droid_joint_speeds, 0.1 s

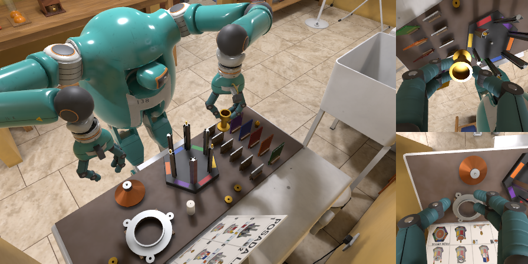R joints 93 88 -63 115 107 -96 -39, 401 -304 210, 0 0 -100, 1 100 0, 36, tips 0 -27 146, 12 26 147, -12 26 147. L joints 111 45 -69 87 -75 101 -50, 474 61 252, 0 1 -100, -49 -87 -1, 25, tips 0 22 145, 12 -20 146, -12 -21 146. Torso joints 468. Base. Camera 847 -362 777, -51 44 -74, 65 76 0

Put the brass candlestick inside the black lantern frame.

[0.01, -0.01, 0.00, 0.00, 0.00, -0.01, 0.01, 0.71, 0.000, 0.000, 0.000, 0.000, 0.000, 0.000, 0.000, 0.000, 0.000, 0.25, -0.52, -0.04, -0.14, 0.13, -0.07, 0.38, 0.92, 0.000, 0.000, 0.000, 0.000, 0.000, 0.000, 0.000, 0.000, 0.000, -0.001, 0.000, 0.000, 0.00]
